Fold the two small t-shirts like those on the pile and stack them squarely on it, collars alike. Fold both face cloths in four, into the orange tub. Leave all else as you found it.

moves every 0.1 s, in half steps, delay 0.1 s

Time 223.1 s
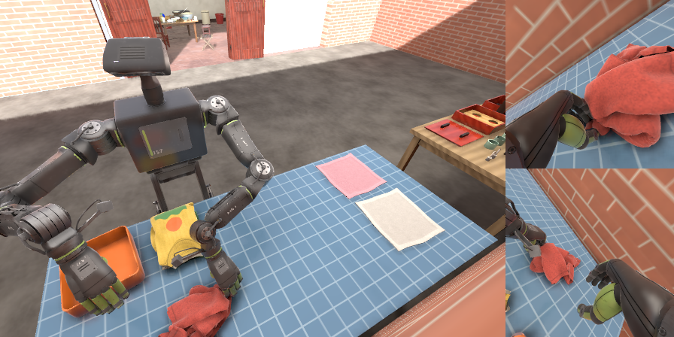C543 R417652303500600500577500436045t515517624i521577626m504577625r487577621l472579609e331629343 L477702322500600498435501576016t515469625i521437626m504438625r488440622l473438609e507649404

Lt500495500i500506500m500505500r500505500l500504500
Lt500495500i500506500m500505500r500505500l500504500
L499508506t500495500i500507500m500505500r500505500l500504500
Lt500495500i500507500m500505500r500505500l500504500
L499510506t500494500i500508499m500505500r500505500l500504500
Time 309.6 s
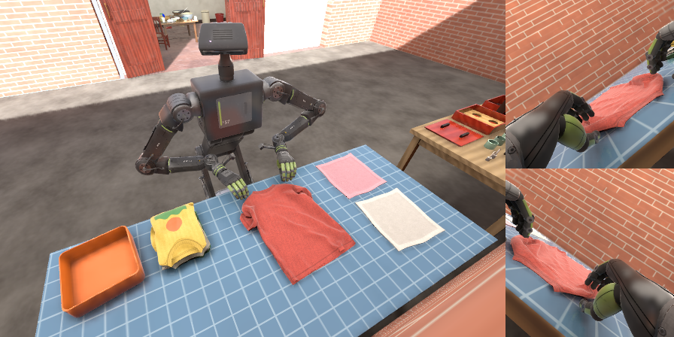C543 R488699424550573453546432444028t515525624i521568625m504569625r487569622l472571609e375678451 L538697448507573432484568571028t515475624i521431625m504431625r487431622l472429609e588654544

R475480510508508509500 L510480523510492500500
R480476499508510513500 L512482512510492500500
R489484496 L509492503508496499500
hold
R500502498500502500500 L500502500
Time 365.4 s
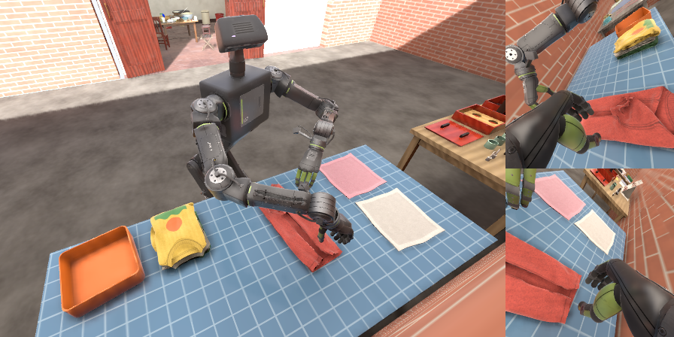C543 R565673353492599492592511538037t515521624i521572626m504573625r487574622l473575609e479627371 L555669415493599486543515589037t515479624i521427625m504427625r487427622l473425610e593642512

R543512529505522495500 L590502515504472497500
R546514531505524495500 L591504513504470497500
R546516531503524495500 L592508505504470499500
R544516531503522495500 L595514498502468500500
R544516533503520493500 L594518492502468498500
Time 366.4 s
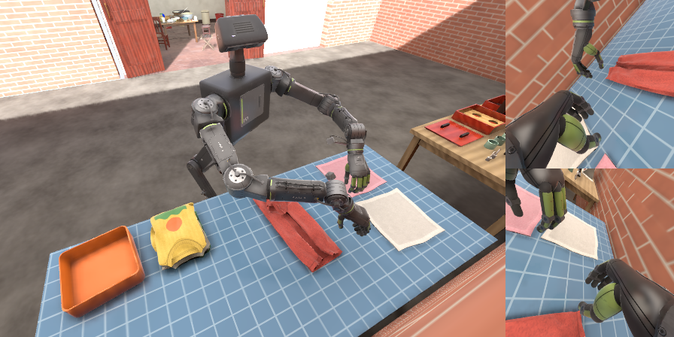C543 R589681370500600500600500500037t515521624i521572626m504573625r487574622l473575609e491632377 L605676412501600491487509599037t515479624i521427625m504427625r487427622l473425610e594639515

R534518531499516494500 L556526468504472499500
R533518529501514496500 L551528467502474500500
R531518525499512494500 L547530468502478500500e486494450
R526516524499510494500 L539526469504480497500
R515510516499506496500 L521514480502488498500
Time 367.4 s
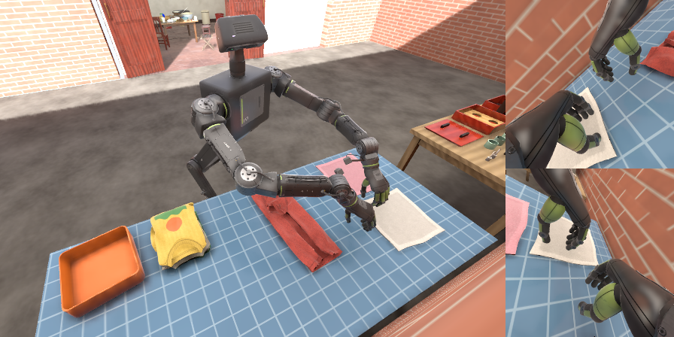C543 R599687378505600499599494486037t515521624i521572626m504573625r487574622l473575609e497635382 L620684403502600495463505593037t515479624i521427625m504427625r487427622l473425610e590638501

R498500500 L498500498
R498500498
hold
L498500500500498500500
hold
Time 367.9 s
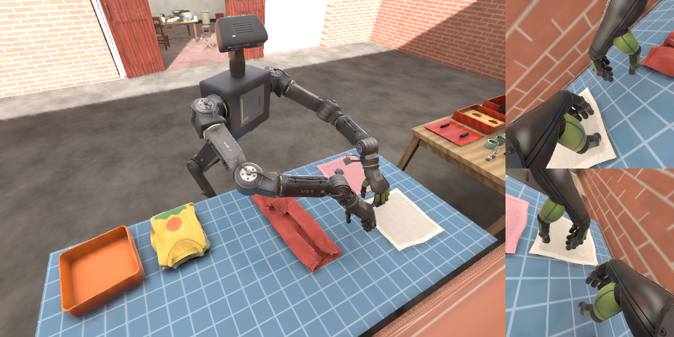C543 R599687377505600499599495486037t515521624i521572626m504573625r487574622l473575609e497635382 L620684402502600495463505593037t515479624i521427625m504427625r487427622l473425610e590638501

hold
B500500496
B498501484
B497501467
R496500501500502500500 B495502451
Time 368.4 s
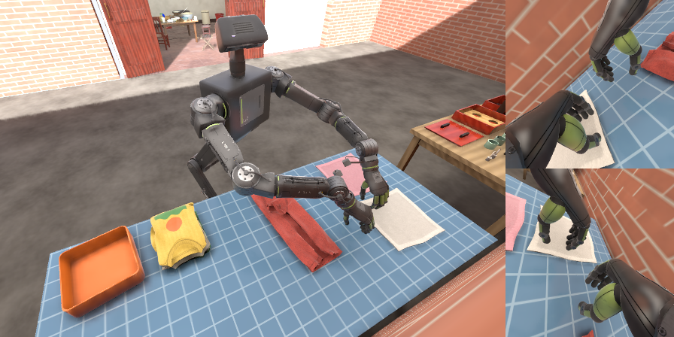C543 R593687372505600499598495482037t515521624i521572626m504573625r487574622l473575609e491635382 L615684396502600495467505594037t515479624i521427625m504427625r487427622l473425610e590638496

B494502440
R498500500500500500500 B494503435
R498500502 B494503435
B494502439
B495502448
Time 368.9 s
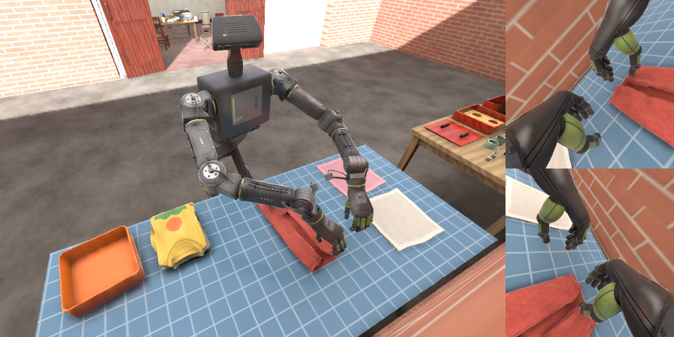C543 R560687352505600498591495459037t515521624i521572626m504573625r487574622l473575609e463635386 L587684370501600495490505599037t515479624i521427625m504427625r487427622l473425610e586638473

B497501462
B498501478
hold
hold
hold
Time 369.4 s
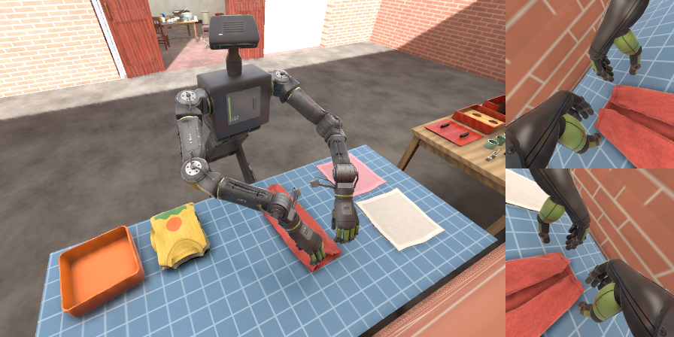C543 R548687348505600498587495452037t515521624i521572626m504573625r487574622l473575609e454635388 L577684364501600495498505600037t515479624i521427625m504427625r487427622l473425610e584638466

hold
hold
R504514501500500502500 L500514498502500500500
R510530498 L501530494504500499500
R514540498503500504500 L500540490504500499500
R514542498503502506500 L502542489504498501500
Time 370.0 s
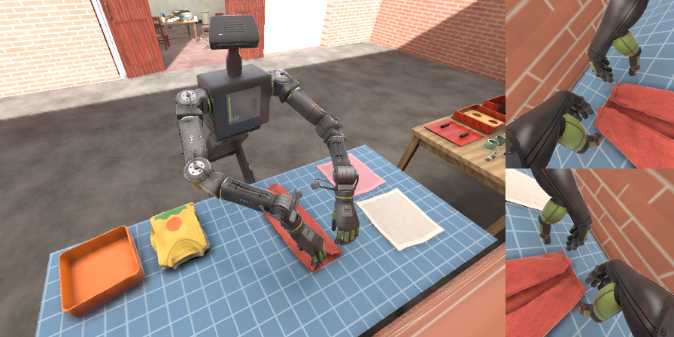C543 R550691347503600498588496452037t515521624i521572626m504573625r487574622l473575609e459637390 L577688363501600497498503600037t515479624i521427625m504427625r487427622l473425610e580639464

R514538500 L500540490504498501500
R510532498501502504500 L501534492504500499500
R506518499 L499520496
R502506502500500500500
hold
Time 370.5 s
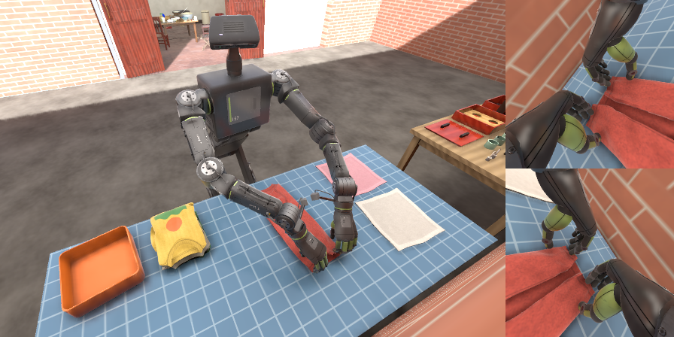C543 R553699347500600500587500451037t515521624i521572626m504573625r487574622l473575609e465639393 L577697360500600500497500600037t515479624i521427625m504427625r487427622l473425610e575640460

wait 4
L500500502
hold
hold
hold
R498506502 L498504502
R498516502 L498514502
R498524502 L498524502
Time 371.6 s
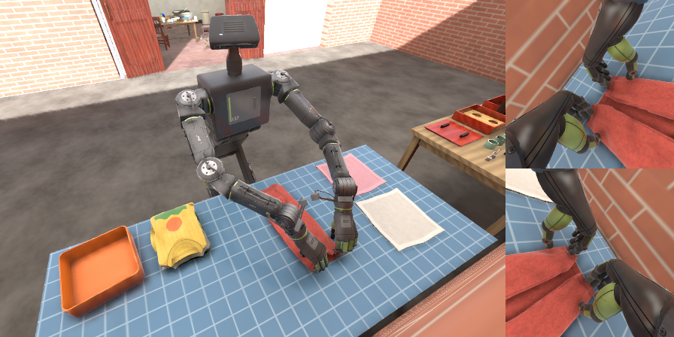C543 R553699347500600500587500451037t515521624i521572626m504573625r487574622l473575609e465639393 L578697360500600500497500600037t515479624i521427625m504427625r487427622l473425610e575641460

R500526502 L498526500
R500520502 L498520500500500500500
R498512502 L500512502
R496512503i500501500 L500508502
Ri500502500
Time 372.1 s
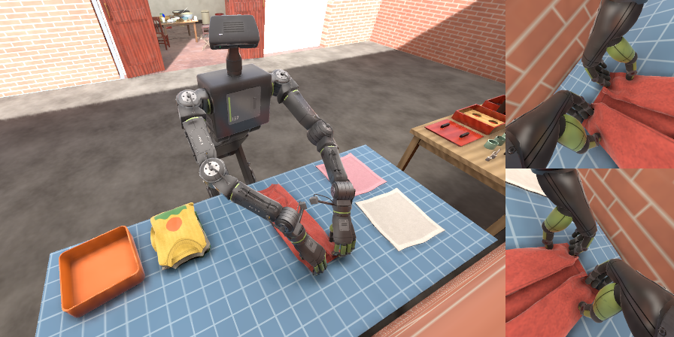C543 R553703347501600499587499451036t515521624i521572625m504572625r487574622l473575609e467641395 L577702360500600500497500600037t515479624i521427625m504427625r487427622l473425610e572642459

R498510502m500501501 L498508502
hold
Rm500502501
Ri500503500
Rt499500500 Li501499500
Rt500505500i500497501m500496501r500495500l500495500 L499508504t500495500i500504500m500505500r500505500l500503500
R495508505i500498501 L499508506
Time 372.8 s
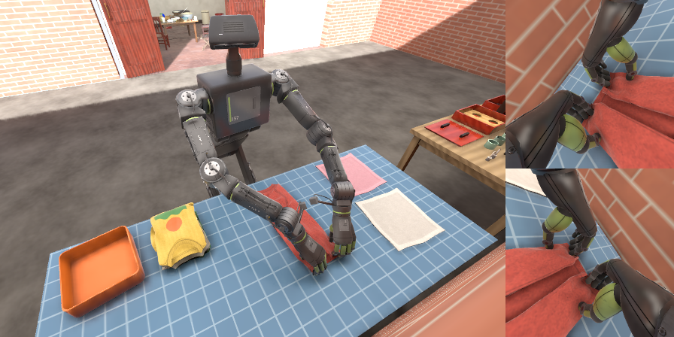C543 R553703346501600499587499451035t515521624i521571625m504571625r487573622l473574609e467641395 L577702360500600499497501600035t515478624i521428625m504428625r487428622l473425610e572642459

R493508507t500505500i500497500m500496500r500495500l500495500 L497508509t500495500r500506500l500504500
R491510508t500504500i500494500m500495500r500495500l500495500 L498510511t500495500i500504500m500505500r500506500l500504500
R491510508t500504500i500495500m500495500r500495500l500495500 L498510511i500504500r500506500l500504500
R493510507t500504500i500495500m500495500r500495500l500495500 L498510511t500496500i500504500m500505500r500506500l500505500
R493510507t500504500i500494500m500495500r500495500l500495500 L498510511t500496500i500504500m500505500r500506500l500505500
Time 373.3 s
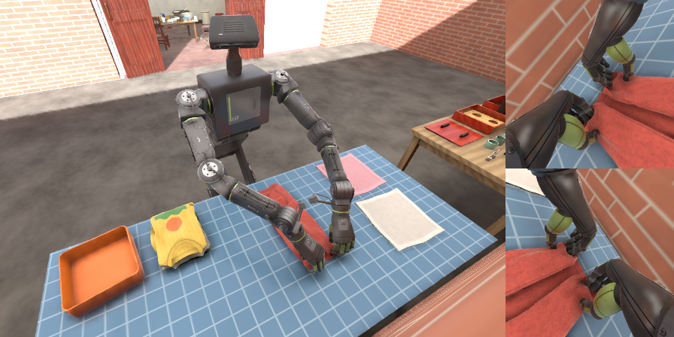C543 R553703348501600499587499451022t515528624i521566626m504564625r487564622l472566609e465641394 L577702361500600499497501600022t515471625i521433625m504435625r487437622l473432610e574643460

R491510508t500504500m500495500r500495500l500495500 L498510511t500496500i500505500m500505500r500506500l500506499
Rt500505500i500494500m500495500r500495500l500495500 L498512511t500495500m500505500r500506500l500506499
R491512506t500505500i500493499m500495500r500495500l500495500 L498512511t500495500i500505500m500505500r500506500l500506500
R491510506t500505500i500493499m500495500r500495500l500495500 L498512511t500495500i500506500m500505500r500506500
R491510506t500505500i500493500m500495500r500494500l500495500 L500512512t500494500i500506500m500505500r500506500l500505500
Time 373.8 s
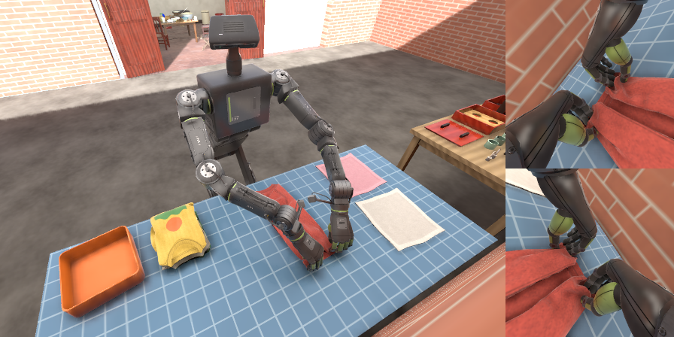C543 R552703349501600499587499451009t515534625i521559626m504557625r487556622l472558609e463642393 L576702362500600499497501600010t515465625i521437626m504443625r487447622l473440609e575644462

R491510506t500506500i500494500m500495500r500494500l500495500 L500512512t500494500i500502500m500505500r500506500l500505500
R491512506t500506500i500492500m500495500r500494500l500494500 L500512512t500494500i500501499m500505500l500505500
R491512506t500507500i500497499m500494500r500494500l501494500 Lt500493499m500506499l500505500
Rt499509499m500493499 Lt500492499m500507499l500505500
Rt500511497i499492497m501497498 Ll500505500
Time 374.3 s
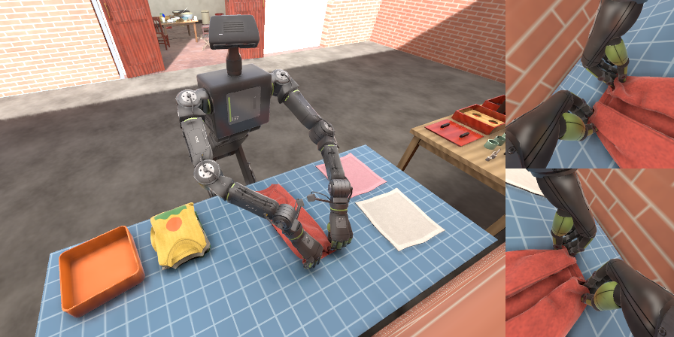C543 R551703350501600499587498451002t516537626i521557627m503551627r487548622l472549609e462642393 L576702363500600499497501600003t515460626i521437626m503447627r487453622l472448609e576644463

Rt501522491i499484495m501495496 Lt501486495i500508498m501505497r500497500l500499500
Rt503532485i498478492m501491495 L501512508t502474489i500514496m501508495r500498500l500499500
Rt504536483i498477491m501489495 Lt503466482i499519493m502511493
R494510503 Lt503468483
Lm501513494
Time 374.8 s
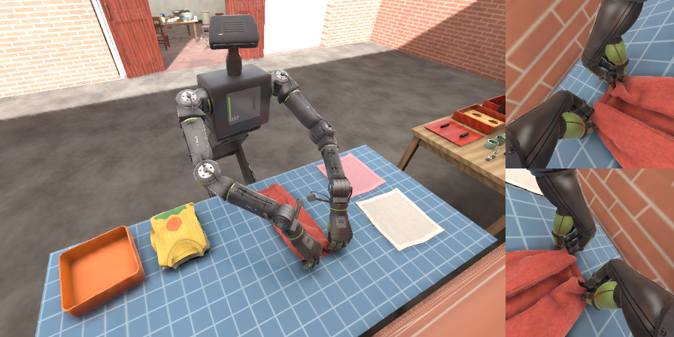C543 R551703350501600500587499451000t515538626i520554627m504552626r487547622l473549609e462642393 L576702363500600499497501600000t517456625i521439625m505446627r487451622l472449610e576644463

Rt504536482 Li499517494
hold
hold
hold
Ri499478490
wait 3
Ri496479491
L501510506
R491502510 L496502513
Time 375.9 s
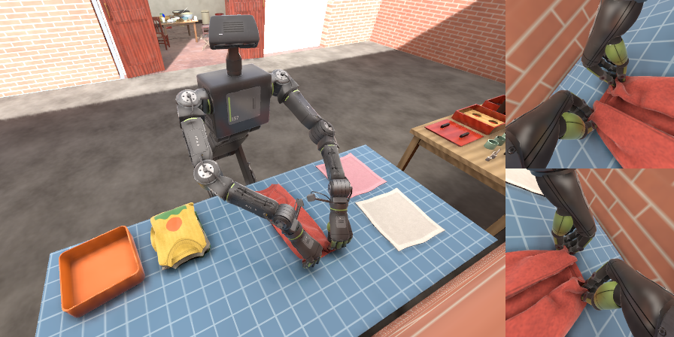C543 R551703350501600500587499451000t516538626i523554627m504553626r487547622l473549609e462642393 L575702363500600499497501600000t517456624i521439625m503447627r487451622l472449610e576644463

R485492519 L491494522500500500500
R482484523498498498500 L488484526498500500500t502471485
R482476525 L484476527498500500500
R482472527497500496500 L482470527496500501500
R485472529 L485470529496500501500
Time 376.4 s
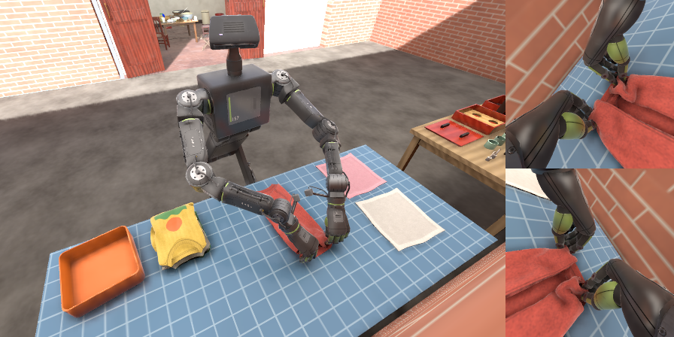C543 R547699355502600498587498452000t516538626i523553627m504553626r487547622l473549609e452642390 L573698368500600498497502600000t518453624i521438626m504450626r487451622l472449610e583645470

R483472531499500496500 L485470529496500501500i499519493
R481470532497500494500 L481470532496500499500
R479470530497500494500 L479470532494500499500
R479470532497500496500 L479470534494500501500
R477468534497500496500 L480468536494500501500
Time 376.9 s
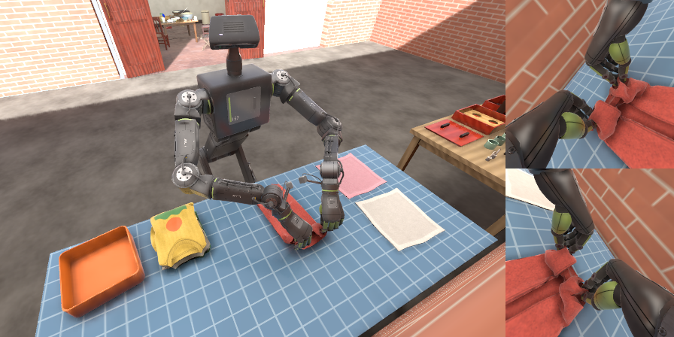C543 R543691362507600496587492451000t516538626i523553627m504553626r487547622l473549609e442641388 L568689376501600492497508600000t518453624i521438626m504450626r487451622l472449610e589646478

R478466536497500494500 L480466536494500501500
R478464538497500492500 L478462536492500501500
R476460538497500492500e463490496 L476460538492500499500e521492529
R474460539495500493500e463488498 L476460540492500499500e521490527
R474460541494500491500 L476460540490500500500
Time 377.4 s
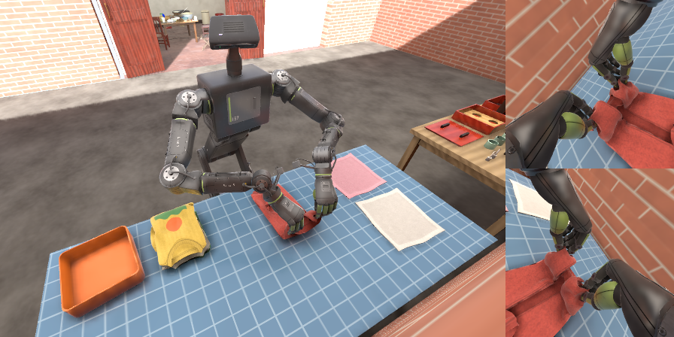C543 R536681372513599492586485451000t516538626i523553627m504553627r487547622l473549609e432640388 L562679386501599485497515599000t518453624i521438626m504450626r487451622l472449610e595644486

R474464541494500491500 L475464543490498502500
R474470541494500491500 L473468543490498502500
R473480543494500491500 L475476543490500500500
R473490543494500491500 L473488545488500500500
R471502545494500491500 L473500547488500500500
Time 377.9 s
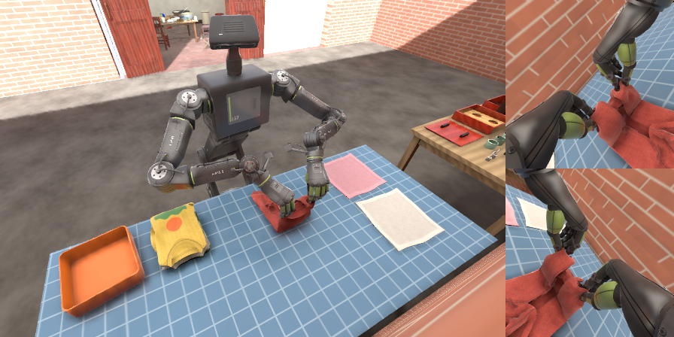C543 R530672383522597487584475452000t516538626i523553627m504553627r487547622l473549609e422641389 L555670397501597475496525597000t518453624i521437626m504450626r487451622l472449610e597646495

R471512545494502489500 L471510547488498500500
R469520546494502489500 L471518547488498500500
R469524548494502489500 L470524550488498500500
R471528547492502489500e464528528 L472528549486498498500e491528546
R471532545492502489500e464530530 L471530547486498498500e489530546
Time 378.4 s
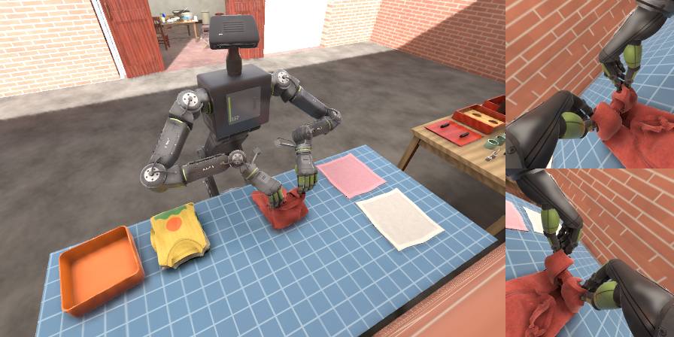C543 R522676395531593481580463453000t516538626i523554627m504553627r487547622l473549609e412649396 L548674409502593463494537593000t518452623i521437626m504451625r487451622l472449610e596654507

R471532543494502489500e465530532 L473530545488498500500e485532545
R473532543494502489500e467530534 L473530543488498500500e483532545
R474528541492502489500 L475528543488498498500e481526546
R476528538492502491500 L478528540489498498500
R478528536494502491500 L478528538490498500500
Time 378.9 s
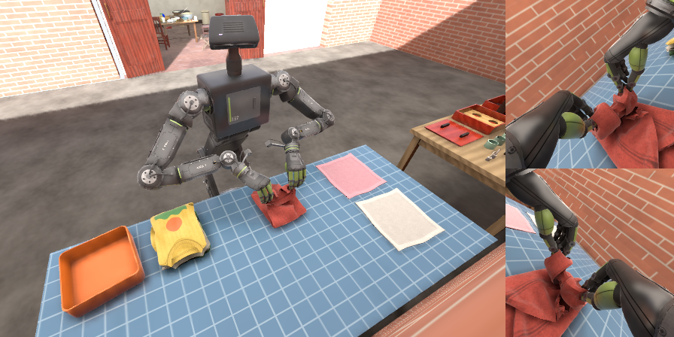C543 R515683406541588474575452454000t516538626i523554627m504553627r487547622l473549609e403657405 L541681420504588452493548588000t518452623i521437626m504451625r487451622l472449610e591661520

R477530534494502491500 L480528536490498500500
R479528532495502493500 L479526534490498500500
R481526532495502493500 L481526532490498500500
R483526531495502493500 L481526532492498499500
R483526529495500493500 L483526529492498499500
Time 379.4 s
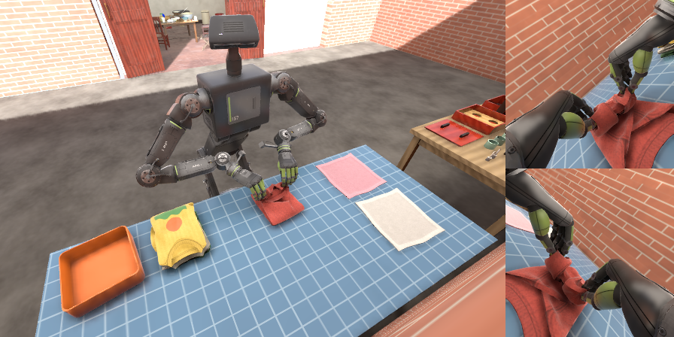C543 R509690415547583469570444455000t516538626i523554627m504553627r487547622l473549609e397662415 L536688429506583444491556583000t518452623i521437626m504451625r487451622l472449610e585667531

R484526525495500495500 L484524527492498499500
R486526523497502494500 L486524525494500499500e488504524
R490516516 L490516516496500499500e496502513
R497508507500500498500
hold
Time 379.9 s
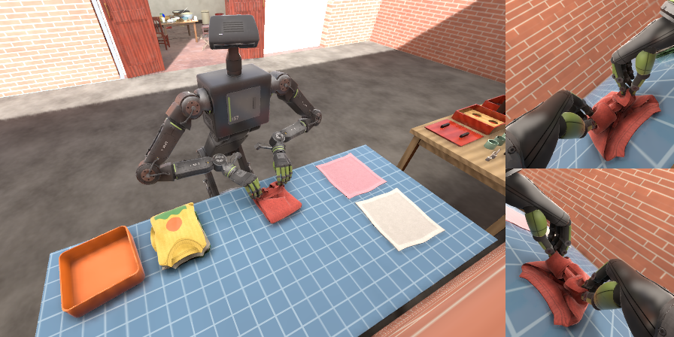C543 R506695420550580466566440456000t516538626i523554627m504553627r487547622l473549609e393664421 L532693435507579440491561579000t518452623i521437626m504451625r487451622l472449610e582668537

hold
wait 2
L502502498
R502502498 L502504498
hold
hold
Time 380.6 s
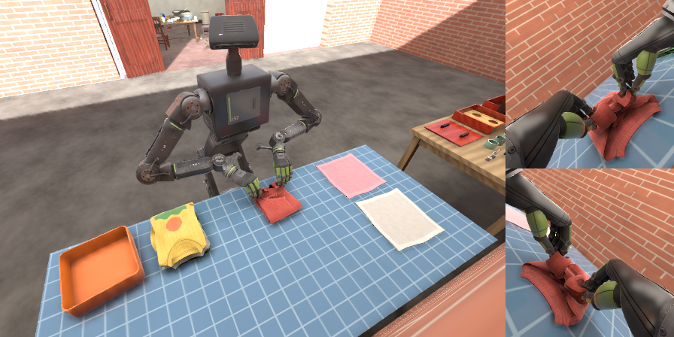C543 R506695420550580467566439456000t516538626i523554627m504553627r487547622l473549609e393664420 L532693434507580440491561579000t518452623i521437626m504451625r487451622l472449610e582668537

hold
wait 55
R505490495 L503490493
R509480490e512494484 L506480489
R510474486500500502500 L510474486502500502500
R512474484 L512474484
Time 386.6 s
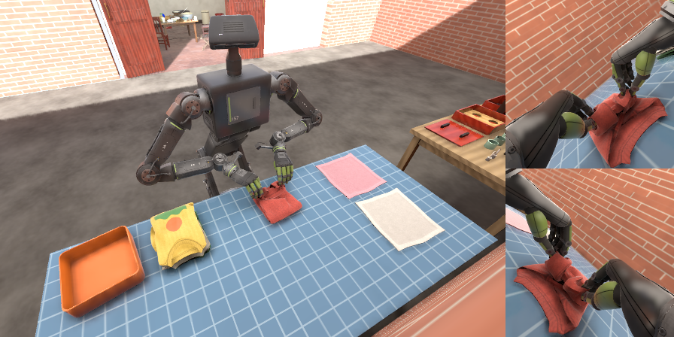C543 R508692418550580467567440456000t516538626i523554627m504553627r487547622l473549609e395663418 L533690433507580440491560579000t518452623i521437626m504451625r487451622l472449610e584667535

R513474484 L511476482
R515474481500502502500 L511476480
R514476477502502502500 L514476477502500500500
R516478473 L518478473
R521480466500500502500 L519480466502500502500
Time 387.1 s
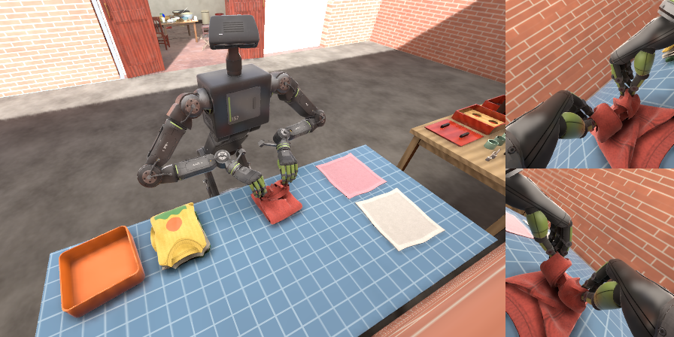C543 R512685412549581467567441455000t516538626i523554627m504553627r487547622l473549609e399662413 L537683427506581441491559580000t518452623i521437626m504451625r487451622l472449610e587666529

R524480460500500502500 L524482462504500501500
R525480455502500502500 L527484457e520482460
R525482457503500504500 L525484457502500500500
R521486466e520482472 L521488466502500500500
R514494477 L516494475502500500500
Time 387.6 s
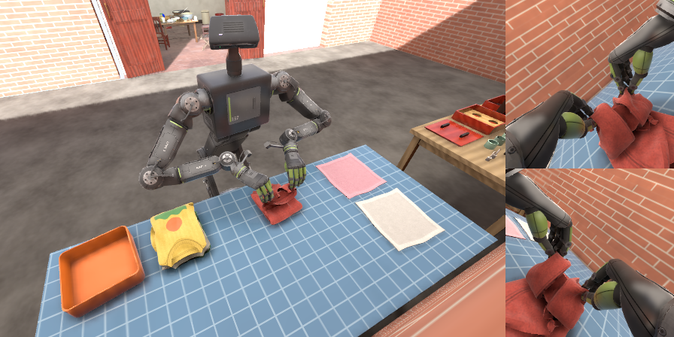C543 R518680402547583468569444454000t516538626i523554627m504553627r487547622l473549609e405658405 L544678416506583444491556582000t518452623i521437626m504451625r487451622l472449610e591662519

R503510493 L507506491
R495524507500500498500 L497520505498500500500
R488536516497500496500 L491534518496500499500
R485542521495500495500 L489540522494500499500
R486540523495500495500 L488538522494500499500
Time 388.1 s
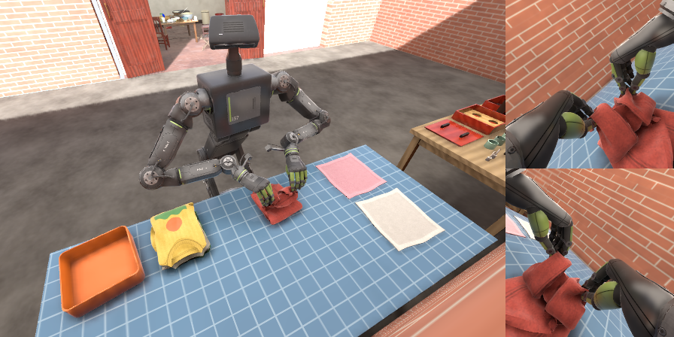C543 R517686403548581467567441455000t516538626i523554627m504553627r487547622l473549609e403661409 L543684417506581442491558581000t518452623i521437626m504451625r487451622l472449610e589664523

R488534522497500494500 L488534522494500499500
R487528520497500494500 L487530520494500499500
R487524520497500494500 L489526520494500501500
R487522520497500496500 L489522518494500501500e489508522
R487518518497500496500 L491518518494500499500e491506520
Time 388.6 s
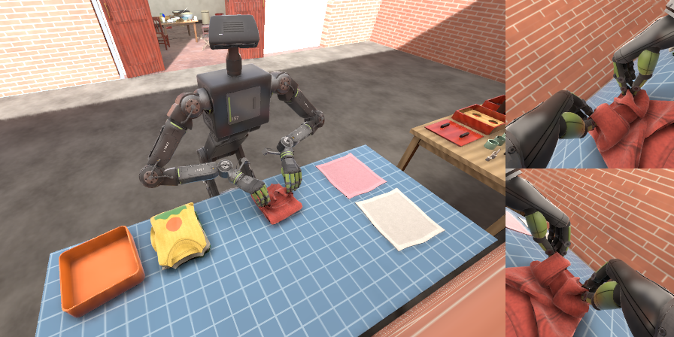C543 R514693409552578465564437457000t516538626i523554627m504553627r487547622l473549609e398665416 L540691422506578438491563577000t518452623i521437626m504451625r487451622l472449610e584668531

R492512512 L494512511e492504513
L497506505498500500500e497502505
hold
hold
hold
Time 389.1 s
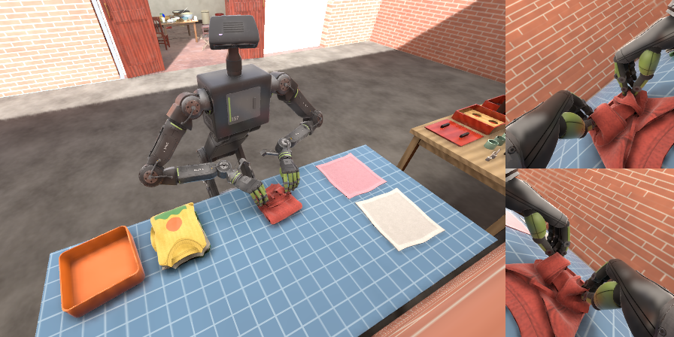C543 R513694410553577464564436457000t516538626i523554627m504553627r487547622l473549609e397665418 L539692424507577436491564576000t518452623i521437626m504451625r487451622l472449610e584668532

hold
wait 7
R505488493500498502500 L503488493504500499500
R510474486503498504500 L508474487506500501500
R513466482505500505500 L511466480508500501500
R515464479505500507500e518478463 L512464478510502500500
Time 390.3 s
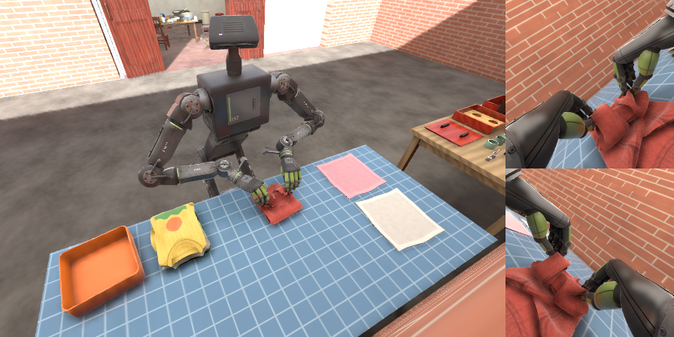C543 R514690408551579466566438456000t516538626i523554627m504553627r487547622l473549609e399664414 L541688421506579439491561579000t518452623i521437626m504451625r487451622l472449610e586667528

R516462475506498509500 L514462475510502500500
R516462473506498509500 L516462473512500500500
R517462471508498511500 L517464471514502502500
R521460468508498511500 L519462468514502502500
R523458466508496513500 L522460464516502501500
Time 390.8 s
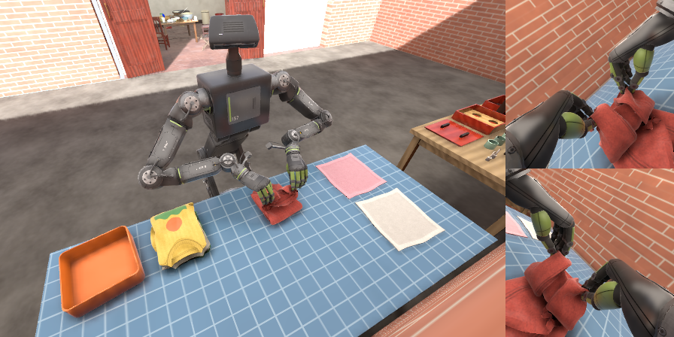C543 R519679400544585472572448454000t516538626i523554627m504553627r487547622l473549609e406656403 L545677414505586449492551586000t518452623i521437626m504451625r487451622l472449610e593660516

R524460464511498514500 L522460462518502501500e527456441
R526460459511498516500 L524462460518502501500e523452441
R526464459511496516500 L525468457518504501500
R526472459511496516500 L525474455518504501500
R526480459511498516500 L525482457518502501500
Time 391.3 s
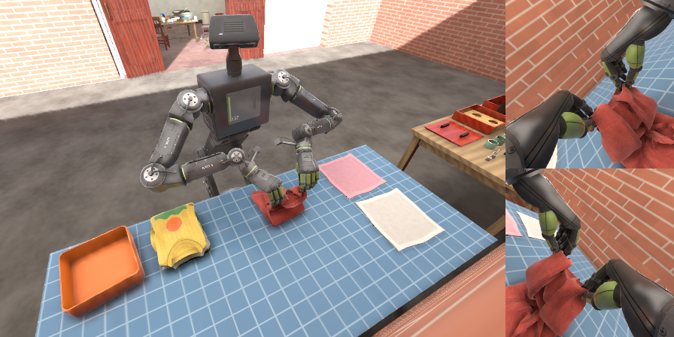C543 R526670389531593481580464452000t516538626i523554627m504553627r487547622l473549609e417644392 L552668403503593464494536593000t518452623i521437626m504451625r487451622l472449610e598648501

R526486459511498516500 L524488460518502501500
R526492461509498515500e539466477 L524494460518502501500
R524496464509498515500 L522496460516502501500
R522498464508498513500 L522498462514500500500
R521498466506500511500 L521498466514500500500
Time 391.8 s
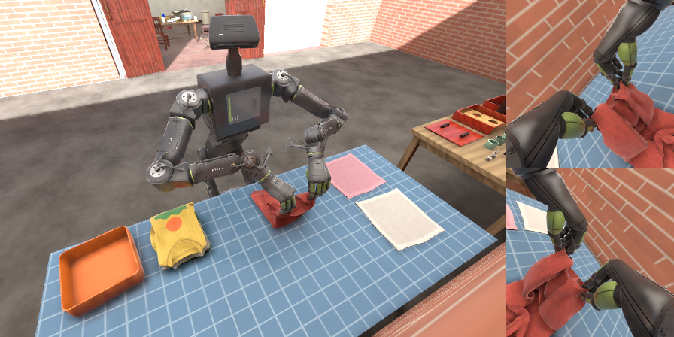C543 R532668378517598490585480451000t516538626i523553627m504553627r487547622l473549609e427636387 L558666392501598480495520598000t518452623i521437626m504451625r487451622l472449610e597641489

R518498473506500511500 L517498471512502500500
R512498484 L509498482
L503500495502500500500
L498500502
hold
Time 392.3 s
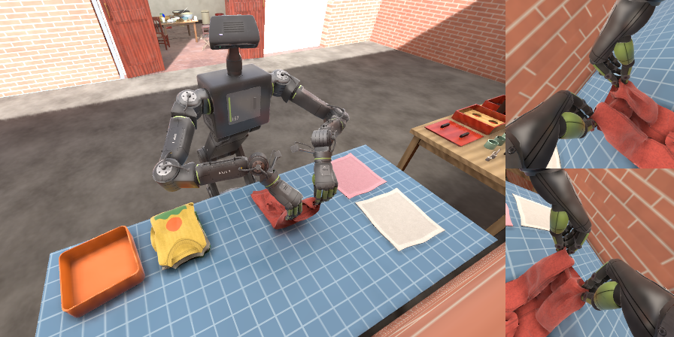C543 R535667374512599493586485451000t516538626i523553627m504553627r487547622l473549609e432634386 L561666388501599486496514599000t518452623i521437626m504451625r487451622l472449610e596639484

hold
hold
R498500502 L498502502
L499502504
hold
R498502502
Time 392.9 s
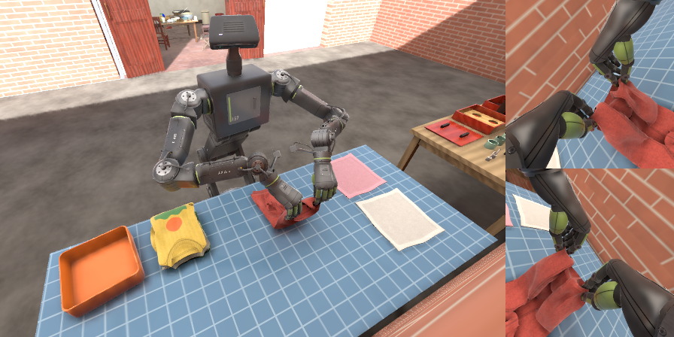C543 R535667374513599492586485451000t516538626i523553627m504553627r487547622l473549609e432634386 L561666388501599486496514599000t518452623i521437626m504451625r487451622l472449610e596639485

hold
hold
R492496513497500496500 L492496513496498501500
R484494525497500492500 L486492525492498499500
R479494530494502491500 L481492532488500500500
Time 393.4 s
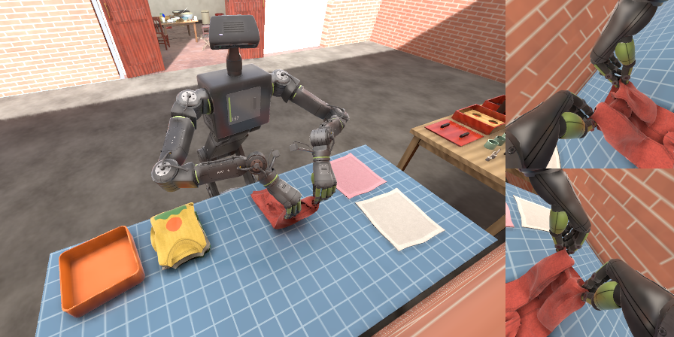C543 R533667377515598491585482451000t516538626i523553627m504553627r487547622l473549609e429635386 L559665391501599483495517598000t518452623i521437626m504451625r487451622l472449610e597640487

R479496532494502491500 L479496534488500500500e509510529
R479500534494502489500 L479498534488498500500e509508529
R477502534494502489500 L480500536486498500500
R476506536492502489500 L478504538486498498500
R476512538492502487500 L476510540486498498500
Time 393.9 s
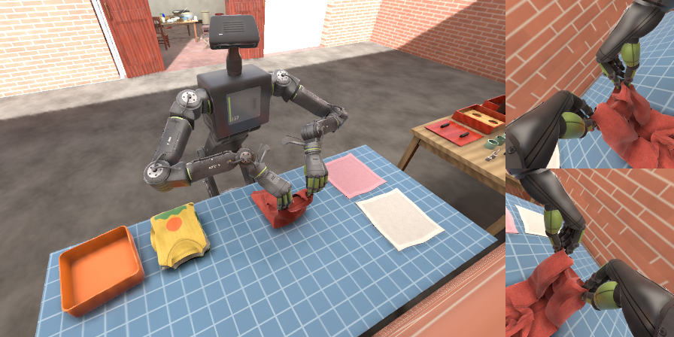C543 R528666385525596485582471451000t516538626i523554627m504553627r487547622l473549609e421640389 L554664399502596471494529595000t518452623i521437626m504451625r487451622l472449610e599644495

R474520541491502485500 L476516540484500499500
R474524539491500485500 L476522540484500499500
R476528538491500485500 L478528540484498499500
R476532538489502486500e466532530 L478532540484498501500
R478532538490502488500 L478532538482498501500
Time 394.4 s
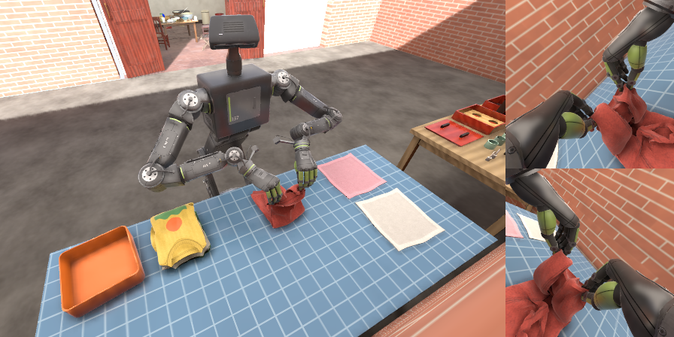C543 R521673396538590477576455453000t516538626i523554627m504553627r487547622l473549609e411649396 L548670409503590456493544590000t518452623i521437626m504451625r487451622l472449610e597653508

R479532534492502487500 L480532536482498499500
R479536534491502485500 L481536532484498499500
R481538532489504486500 L481536530484498499500
R483538529492504487500 L482538527484496499500e477528544
R484538525492502489500 L486538527486496498500e477526542
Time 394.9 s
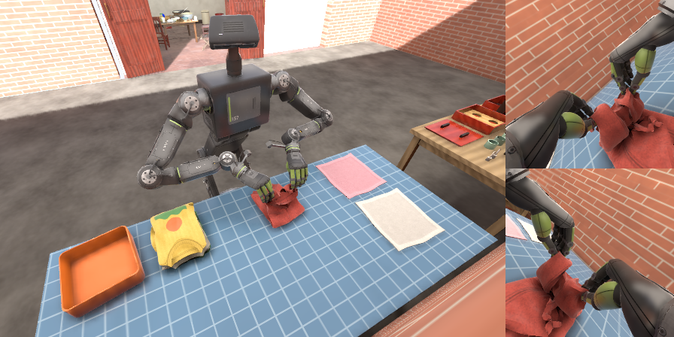C543 R517681404548582469568443455000t516538626i523554627m504553627r487547622l473549609e403658407 L543679417505582442492558581000t518452623i521437626m504451625r487451622l472449610e591662521

R486536523492502489500 L488538524488498498500e476524540
R485536521492502489500 L488536522488498498500e476522538
R487534520492502491500 L489534520488498498500
R488534516493502493500 L491532518489498498500
R492532515495502493500 L490530516492498499500
